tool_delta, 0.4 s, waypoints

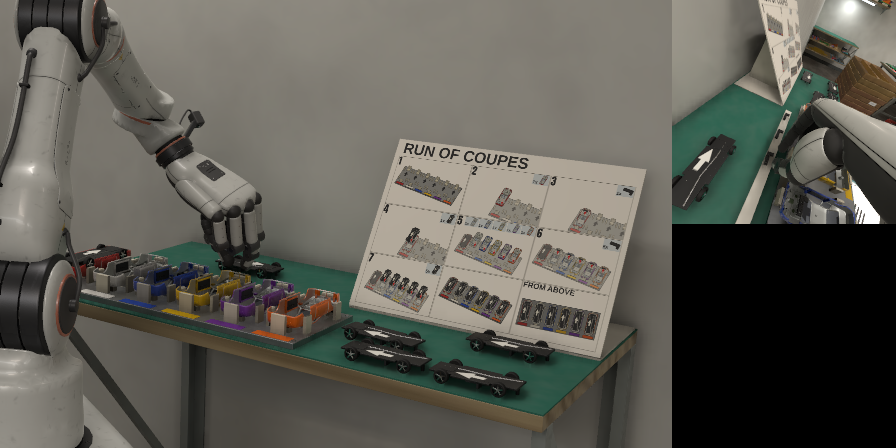R -145 447 1757, 13 97 22, 86 0 -50, 3, tips 21 48 176, 22 84 178, 9 62 105, -14 57 94, -30 55 85. Base. Camera 497, 1 21 98, 100 -5 0

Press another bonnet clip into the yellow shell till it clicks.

R515500526500500501500t500500500i500501500m500500500r500500500l501500499 B500500500
